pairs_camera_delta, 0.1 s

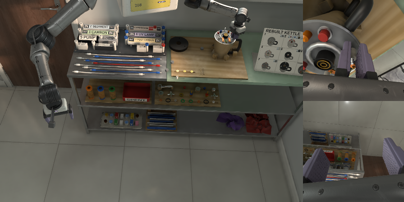R -426 75 1290, -2 60 80, -97 19 -17, 94. L 575 -445 1909, -1 59 81, 46 72 -52, 12. Base. Camera 1456, 2 -59 -80

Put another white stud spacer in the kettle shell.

R: position x=+0 y=+0 z=+0 | L: position x=+0 y=+1 z=+2 grip=+15 | base forward=+0 left=+0 turn_left=+0.0
